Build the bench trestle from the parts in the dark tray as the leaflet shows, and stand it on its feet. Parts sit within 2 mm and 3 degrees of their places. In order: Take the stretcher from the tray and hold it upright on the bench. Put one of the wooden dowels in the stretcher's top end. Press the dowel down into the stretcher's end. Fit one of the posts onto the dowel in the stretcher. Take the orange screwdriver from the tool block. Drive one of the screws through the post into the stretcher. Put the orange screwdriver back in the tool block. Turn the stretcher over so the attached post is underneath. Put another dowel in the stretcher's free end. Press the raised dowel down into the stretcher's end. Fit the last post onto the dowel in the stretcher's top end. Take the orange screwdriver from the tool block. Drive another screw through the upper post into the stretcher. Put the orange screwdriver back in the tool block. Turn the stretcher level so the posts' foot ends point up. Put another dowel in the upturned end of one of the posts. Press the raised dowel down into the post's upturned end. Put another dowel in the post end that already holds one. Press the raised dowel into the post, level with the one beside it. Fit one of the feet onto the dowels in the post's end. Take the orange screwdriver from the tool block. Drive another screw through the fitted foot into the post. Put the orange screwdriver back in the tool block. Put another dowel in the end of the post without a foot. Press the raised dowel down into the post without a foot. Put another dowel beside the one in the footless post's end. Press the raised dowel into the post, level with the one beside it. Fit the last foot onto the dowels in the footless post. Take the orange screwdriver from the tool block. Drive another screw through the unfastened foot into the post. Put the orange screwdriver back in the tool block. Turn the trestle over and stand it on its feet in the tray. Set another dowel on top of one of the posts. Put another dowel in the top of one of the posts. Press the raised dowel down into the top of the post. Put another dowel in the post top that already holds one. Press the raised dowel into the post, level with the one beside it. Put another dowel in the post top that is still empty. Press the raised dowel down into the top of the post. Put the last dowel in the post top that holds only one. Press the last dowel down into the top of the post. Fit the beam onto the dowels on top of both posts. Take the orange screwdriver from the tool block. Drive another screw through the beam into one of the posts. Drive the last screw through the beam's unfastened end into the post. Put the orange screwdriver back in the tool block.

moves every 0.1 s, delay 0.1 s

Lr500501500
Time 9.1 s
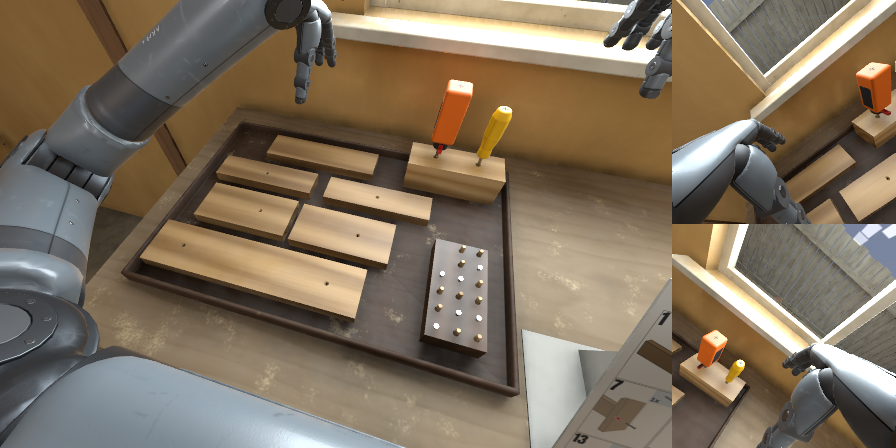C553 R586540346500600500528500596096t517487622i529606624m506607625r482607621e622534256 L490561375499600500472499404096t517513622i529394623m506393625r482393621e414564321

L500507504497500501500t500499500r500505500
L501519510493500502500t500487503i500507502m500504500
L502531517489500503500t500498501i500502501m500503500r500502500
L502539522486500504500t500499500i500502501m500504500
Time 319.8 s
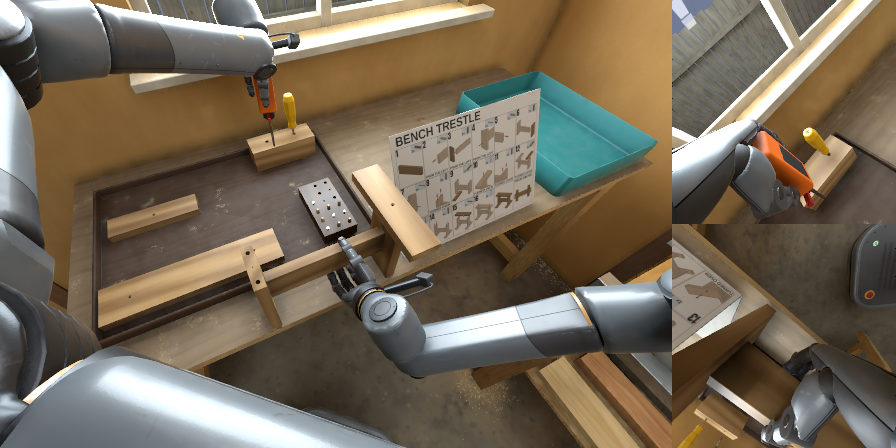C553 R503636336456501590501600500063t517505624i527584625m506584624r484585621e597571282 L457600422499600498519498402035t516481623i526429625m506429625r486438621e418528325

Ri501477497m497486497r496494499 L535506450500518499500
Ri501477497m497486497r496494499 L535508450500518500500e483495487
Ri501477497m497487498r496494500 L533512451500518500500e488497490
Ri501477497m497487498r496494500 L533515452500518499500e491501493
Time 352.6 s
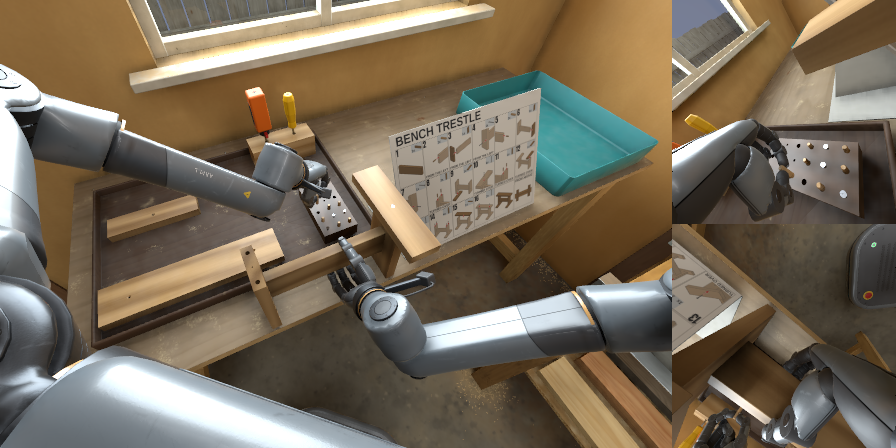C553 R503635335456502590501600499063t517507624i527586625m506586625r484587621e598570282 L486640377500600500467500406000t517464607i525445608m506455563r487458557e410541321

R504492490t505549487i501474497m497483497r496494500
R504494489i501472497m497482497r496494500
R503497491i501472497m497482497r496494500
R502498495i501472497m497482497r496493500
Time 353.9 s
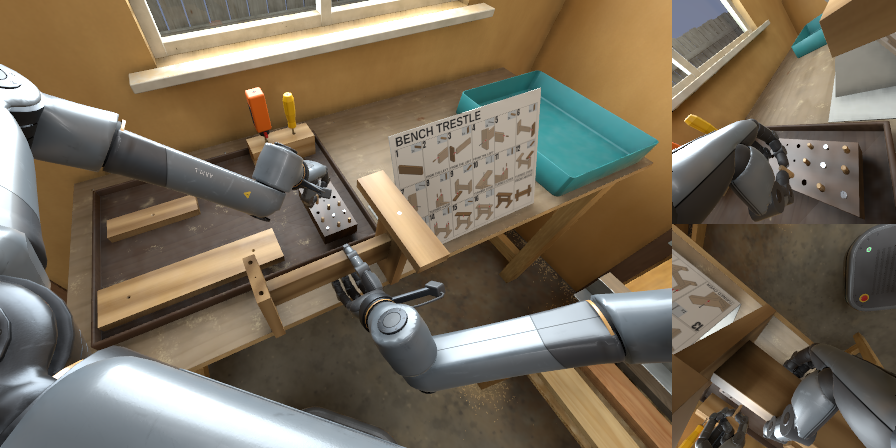C553 R505633331456501590501600499063t516509624i527589625m506589625r484590621e601570280 L486640377500600500467500406000t517464607i525445608m506455563r487458557e410541321

R501498502i501472497m497481497r495493500 L500499502500499500500 B496500497
R501497503i501472497m497481497r495493500 L500499502 B495500496
R501497505i501472497m497481497r495493500 L500499504 B494500496
R500498506i501472497m497481497r495493500 L499499506 B493500495
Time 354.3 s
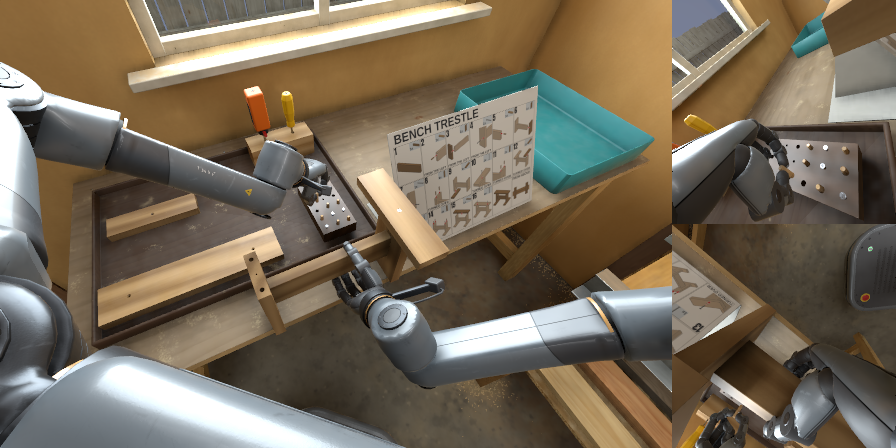C553 R505633333456501590501600499063t516509624i527589625m506589625r484590621e600569281 L486640379500600499467499405000t517464607i525445608m506455563r487458557e410541322

R499498506500499500500i501472497m497481497r495493500 L498499507500499500500 B493500495
R498498507i501472497m497481497r495493500 L497499507 B492500494
R499498509500499500500i501472497m497481497r495493500 L497499507501499500500 B490500493
R499498509500499500500i501472497m497481497r495493500 L497499508 B489500493
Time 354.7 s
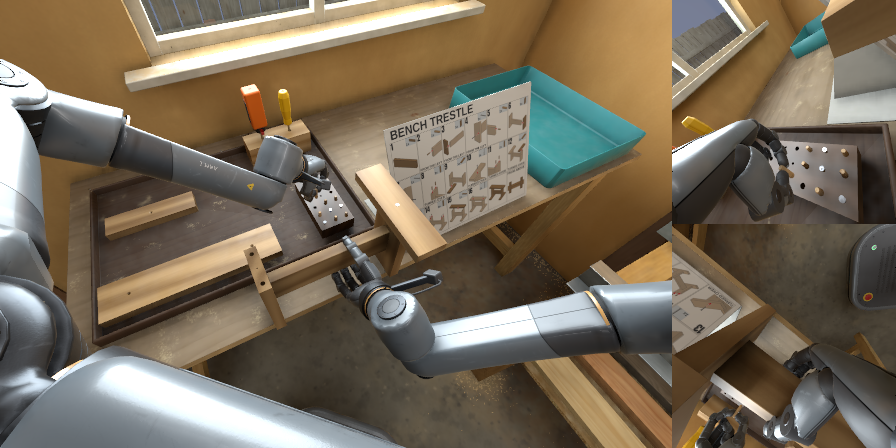C553 R505633336455501589501600499063t516509624i527589625m506589625r484590621e600568281 L485640382500600499468499405000t517464607i525445608m506455563r487458557e411541322

R499497510500498500500i501472497m497481497r495493500 L496499508500499500500 B489500492
R498497511i501472497m497481497r495493500 L496499509500498500500 B488500492
R498498512500499501500i501472497m497481497r495493500 L495500511500498500500 B487500491
R498498512500498501500i501472497m497481497r495493500 L495499511 B486500491
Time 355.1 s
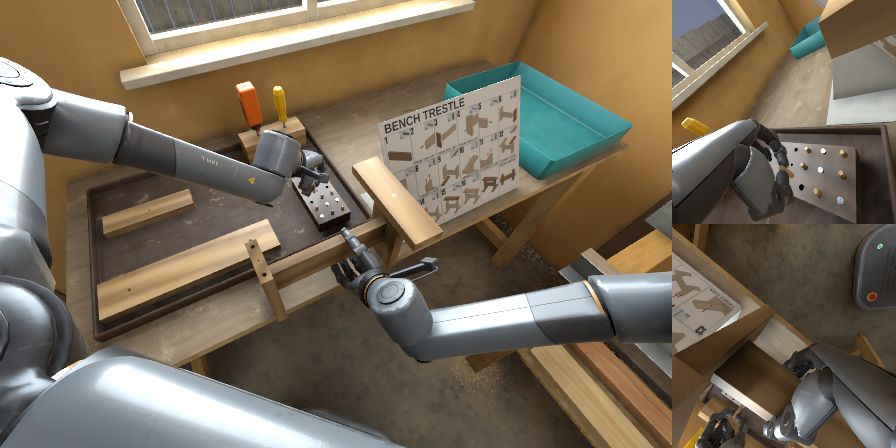C553 R504633341453502588501600499063t516510624i527589625m506589625r484590621e599567283 L483640387500600499470499404000t517464607i525445608m506455563r487458557e412541323

R498497513i501472497m497481497r495493500 L494498512501498500500e503496502 B486500490
R497497513500498500500i501471497m497481497r495493500 L494499511 B485500490
R496498513500498500500i501471497m497481497r495493500 L494499512500498500500 B484500490
R497498514500498500500t506547487i501471497m497481497r495493500 L493499513500498500500 B484500489
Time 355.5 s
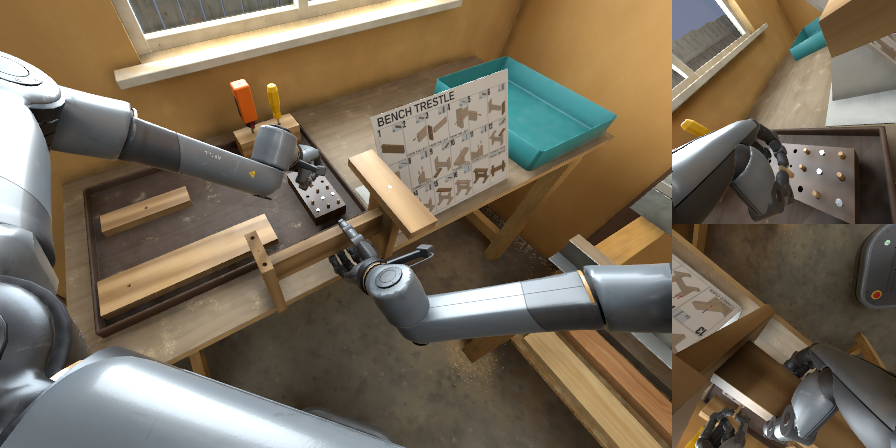C553 R503634347451501587501600499063t516510624i527589625m506589625r484590621e597567285 L481641392500600500473500404000t517464607i525445608m506455563r487458557e414541324

R496497515500498500500i501471497m497481497r495493500 L493498513500498500500 B484500489
R497497516500498500500i501471497m497481497r495493500 L493499513500498500500 B484500489
R496498515500498500500i501471497m497481497r495493500 L492499514501498500500 B483500489
R496498515500498500500i501471497m497481497r495493500 L492499514501498500500 B483500488
